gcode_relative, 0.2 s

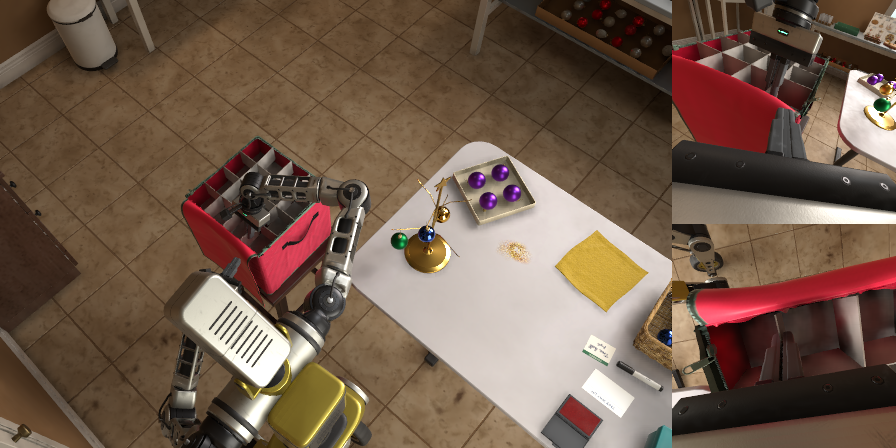R 424 -331 930, 2 26 -97, 100 -8 0, 1. L 368 -218 986, 25 -92 -31, -96 -26 0, 0. Base. Camera -355 211 2569, 31 -38 -87, -81 -59 -3

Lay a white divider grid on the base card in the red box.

T1 G91 G1 X-0.2 Y0.1 Z-10.6 A0.0 B0.0 C0.0 S0.0
T2 G91 G1 X-0.2 Y0.9 Z0.7
